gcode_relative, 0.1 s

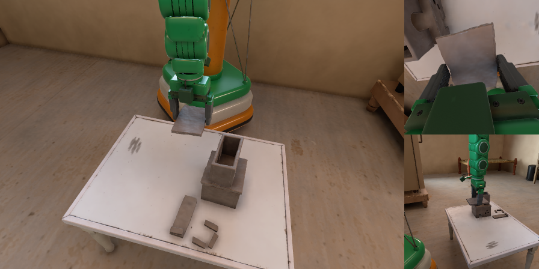R 459 -358 481, 4 4 -100, -73 -68 -6, 87. Camera 867 -604 888, -58 40 -71, 53 84 5

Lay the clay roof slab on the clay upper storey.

G91 G1 X20.7 Y3.8 Z7.5 A0.2 B-0.2 C-0.2 S81.6
